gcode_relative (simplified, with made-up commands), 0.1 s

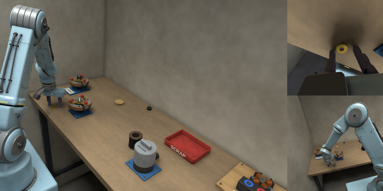R 340 331 19, 0 0 -100, 71 -70 0, 42. Camera -22 -714 633, 62 64 -46, 75 -66 9

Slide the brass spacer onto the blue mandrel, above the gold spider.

G91 G1 X0.5 Y-0.7 Z-1.6
